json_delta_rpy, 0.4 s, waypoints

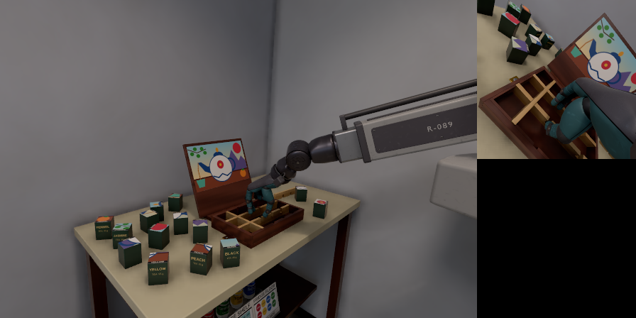R 481 414 50, 6 -5 -100, 84 55 3, 33, tips 15 24 122, 24 71 123, 6 71 123, -9 32 78, -18 32 70. Base. Camera -200 778 390, 90 -38 -22, -38 -92 4

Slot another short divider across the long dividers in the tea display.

{"arm": {"position": {"x": 108.8, "y": -119.3, "z": 14.2}, "rotation": {"roll": -3.4, "pitch": -1.2, "yaw": -6.8}, "thumb": {"thumb_x": 0.2, "thumb_y": 0.2, "thumb_z": 0.0}, "index": {"index_x": -0.1, "index_y": 0.3, "index_z": -0.1}, "middle": {"middle_x": 0.0, "middle_y": -0.2, "middle_z": 0.0}, "ring": {"ring_x": -0.1, "ring_y": -0.2, "ring_z": -0.7}, "little": {"little_x": 0.4, "little_y": 0.4, "little_z": 0.5}}, "base": {"forward": -0.1, "left": 0.0, "turn_left": 0.0}}
